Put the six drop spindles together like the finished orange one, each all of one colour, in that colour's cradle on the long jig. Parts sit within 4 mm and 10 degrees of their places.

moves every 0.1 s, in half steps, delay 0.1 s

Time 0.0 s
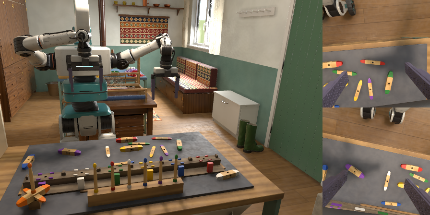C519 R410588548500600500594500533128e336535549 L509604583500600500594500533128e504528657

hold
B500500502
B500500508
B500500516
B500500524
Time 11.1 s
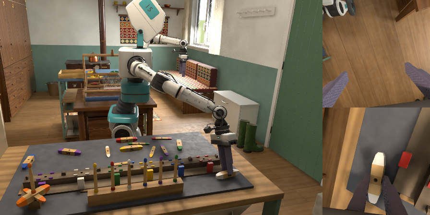C519 R581656481516593466461537584027e502568529 L547604773500600500489500599128e473528785

R467426533
R445442556
R431456570
R425460578
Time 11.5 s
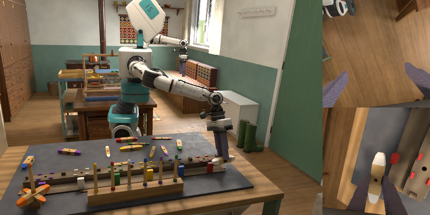C519 R574643488517592466461538584027e490564524 L547604773500600500489500599128e473528785

R428466573
R448478553
R469488531
hold
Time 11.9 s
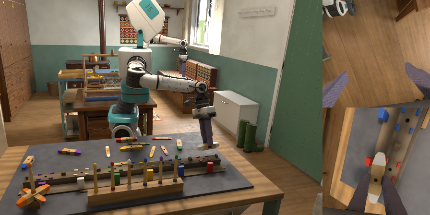C519 R560635502517592466461538584027e474564521 L547604773500600500489500599128e473528785

R497500503
hold
hold
B500500498
B500500491
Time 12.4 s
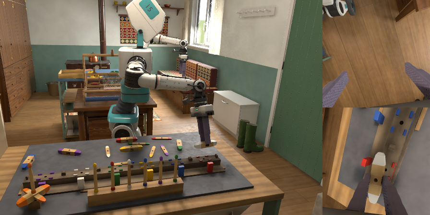C519 R558635504516593466461537584027e473564521 L547604773500600500489500599128e473528785

B500500480
R498502499 L501500498 B500500467
B500500456
R497500497 B500500446
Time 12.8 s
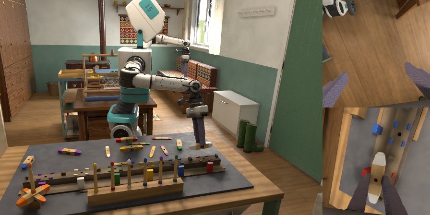C519 R549635498514593465466538586027e465564519 L553604767500600500495500600128e480528783

L501500498 B500500438
B500500432
R500500500 B500500427
B500500424
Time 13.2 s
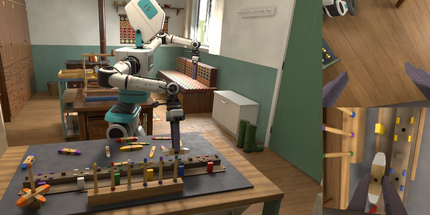C519 R513635480507593463485537592027e431564520 L574604742500600500516500599128e510528772

B500500424
B500500425
L500500500 B500500428
B500500434
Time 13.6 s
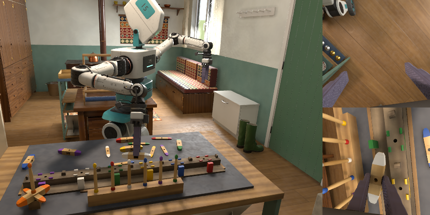C519 R470635470498593463507537593027e400564527 L591604711500600500538500592128e535528754

B500500442
R500500500500502503500 B500500450
R502500501 B500500459
B500500471
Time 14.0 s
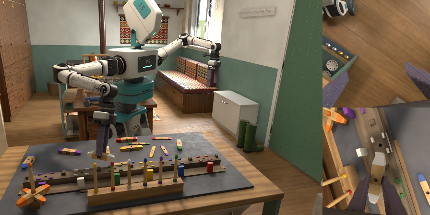C519 R438635469491593464523537590027e381564536 L598604685500600500554500584128e549528739

L500500503 B500500483
R503498500500498500500 L499500504
hold
hold
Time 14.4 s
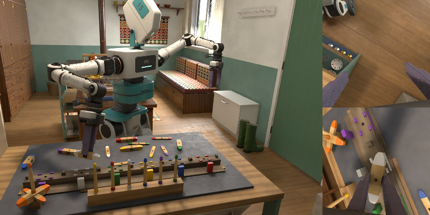C519 R430635470489593464526537589027e377564538 L599604679500600500557500582128e552528737

hold
hold
R498504506500492500500
R495508512500480500500
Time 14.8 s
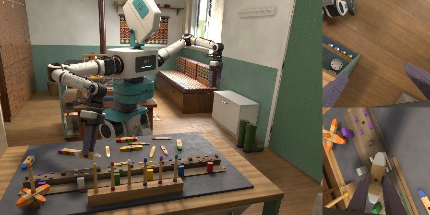C519 R431635470490593464524537590027e377564539 L599604679500600500557500582128e551528737

R489516522500464500500
R484522531500450500500
R483526533498446499500
R486524530500450497500
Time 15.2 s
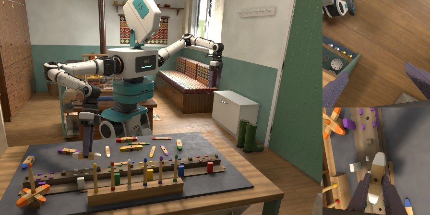C519 R428639475500593462497538593027e370564544 L599604679500600500557500582128e551528737

R489518522501464498500
R494514513502480501500
hold
R500502500500498500500
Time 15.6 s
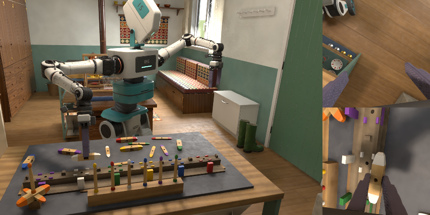C519 R426643479510593464476537590027e364563551 L599604679500600500557500582128e551528737

hold
hold
R497502487503500500500
R496504471507500501500
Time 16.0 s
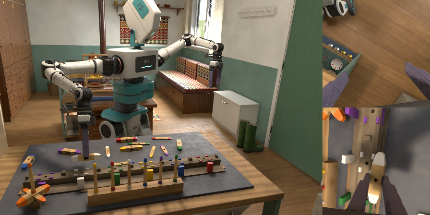C519 R426643478510593465476537590027e364563551 L599604679500600500557500582128e551528737

R495506449512498505500
R494510438515498504500
R497520451
R496530471504500501500
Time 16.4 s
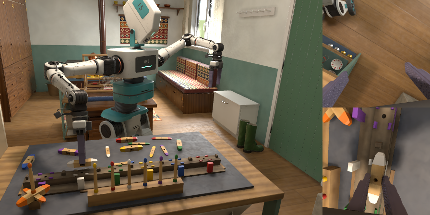C519 R425645468509596473474528593027e371563544 L599604679500600500557500582128e551528737

R496528489
R500520497
R500512500
hold
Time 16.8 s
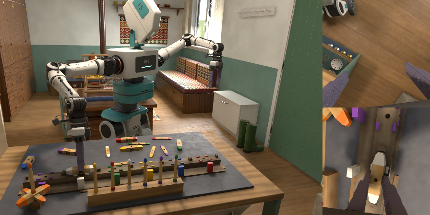C519 R425650466508596474474527593027e375564540 L599604679500600500557500582128e551528737

hold
hold
R500500500500500500519
hold
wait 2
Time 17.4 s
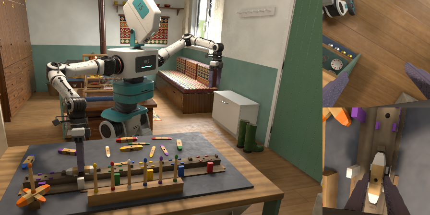C519 R425651466508596474474527593046e375564540 L599604679500600500557500582128e551528737

hold
hold
R500490500
R500476500
R496464505502502501500
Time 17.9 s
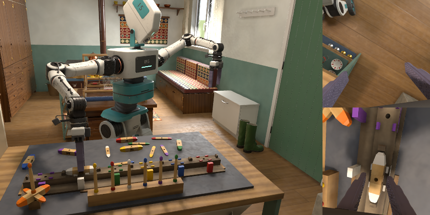C519 R425648465508596474474527593046e375564540 L599604679500600500557500582128e551528737

R490456515503504503500e486504514
R479464535503508505500e478504523
R463486563507514511500e467500533
R449504585511520512500e465498539
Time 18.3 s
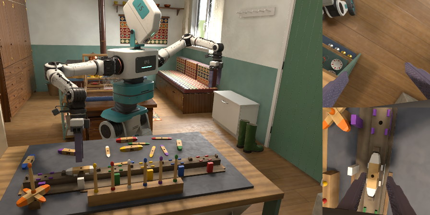C519 R420641473502597477479523595046e369564545 L599604679500600500557500582128e551529737

R441512599513524513500e461498543
R437512604514526514500e461496543
R436512605516524516500e466494544
R436512605517524514500e470492545
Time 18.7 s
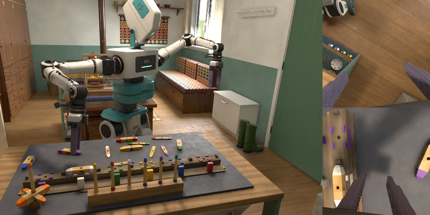C519 R408643493490598485493514599046e363563553 L599604679500600500557500582128e551528737

R437512606518524513500e473488545
R443516596517522511500e475490542
R453524578515518510500e482492531
R469530552510512506500
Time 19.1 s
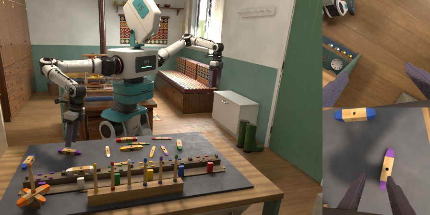C519 R394647516479598500511502599046e355561565 L599604679500600500557500582128e551528737

R485534527
R495526509503502503500
R499512502
hold
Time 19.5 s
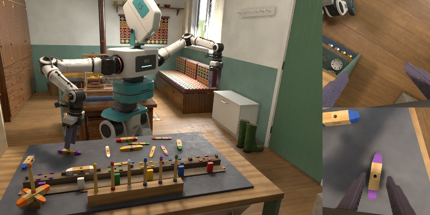C519 R392652520477597503514500599046e355560565 L599604679500600500557500582128e552528737

hold
hold
R496514499
R493530496
R494534498
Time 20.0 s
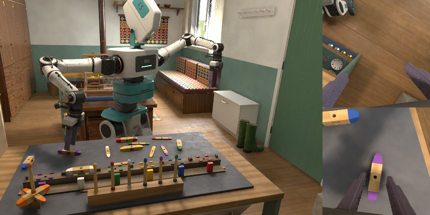C519 R391656519477597503514500599046e356560564 L599604679500600500557500582128e552528737

R498530499
R501518498498500499500
R500506500
hold
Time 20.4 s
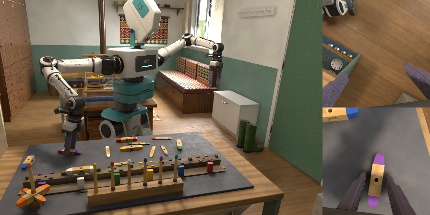C519 R391660519478597503514500599046e357561562 L599604679500600500557500582128e552528737

hold
R500500500500500500460
R500500500500500500460
R500500500500500500460
hold
R500500500500500500474
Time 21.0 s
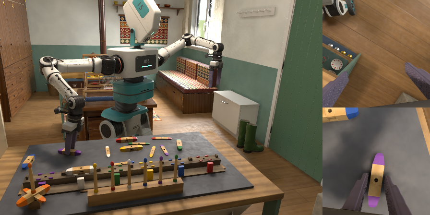C519 R391660519478597503514500599025e356561563 L599604679500600500557500582128e552528737

hold
R500498500e496510505
R500486500e496506507 Le498498499
R501470498e495498509 Le497500497
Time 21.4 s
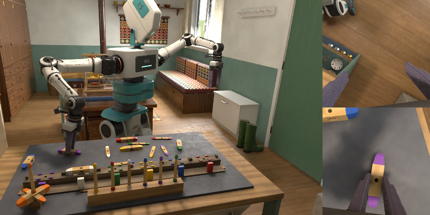C519 R391659519478597503514500599026e356561563 L599604679500600500557500582128e551528737

R501448496e494498513
R501436483500496500500
R506448455500488500500
R509468427502482501500
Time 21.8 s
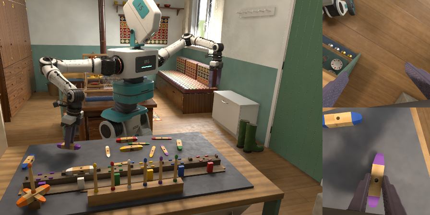C519 R391649517478598502512500599026e355561566 L599604679500600500557500582128e551528737

R514482402502476501500
R516488388500474500500
R515490382497472500500
R517490384497470500500
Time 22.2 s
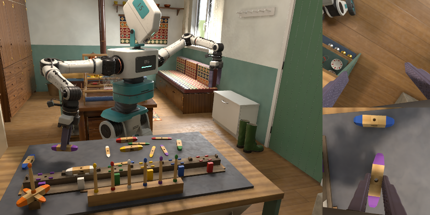C519 R394644498478598501496498600026e362561554 L599604679500600500557500582128e551528737

R515492395497474500500
R512494411497478500500
R507498438496484502500
R503502466496490502500
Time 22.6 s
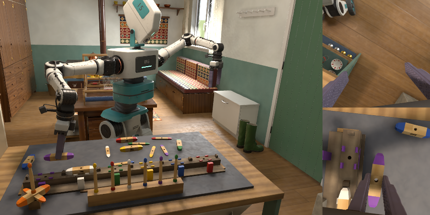C519 R397642475479598496477499597026e374563541 L599604679500600500557500582128e551528737

R500502484
hold
hold
hold
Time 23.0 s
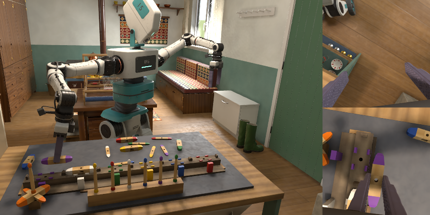C519 R398643470478597494472500596026e376563539 L599604679500600500557500582128e551528737

R493502486
R486504470
R477508450501500498500
R470512436
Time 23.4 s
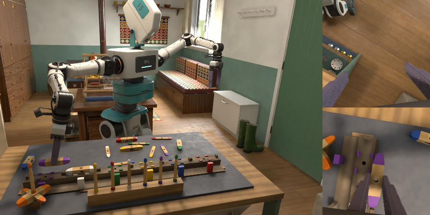C519 R396643466479597494472500596026e378563538 L599604679500600500557500582128e551528737

R474522447
R483530467
R492528485
R498522496
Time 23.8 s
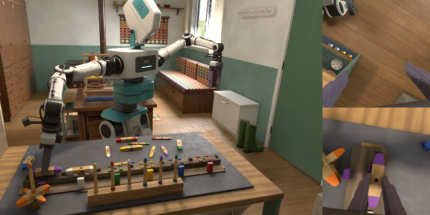C519 R391649456479598495473499596026e388566531 L599604679500600500557500582128e551528737

R501512498
R500504500
hold
hold
R500500500500500500514
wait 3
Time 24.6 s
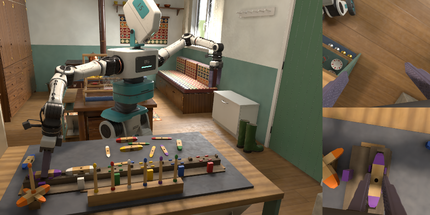C519 R391651456479598494472500596026e389566531 L599604679500600500557500582128e551528737

hold
hold
R500498500
R500484500
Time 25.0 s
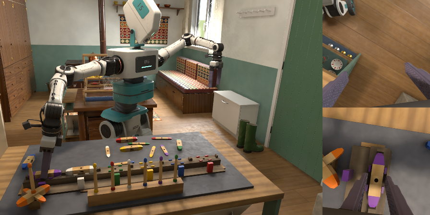C519 R391651456479598494472500596040e389566531 L599604679500600500557500582128e551528737

R502470501
R505458509500506497500
R513456522500514497500
R527474549501528496500
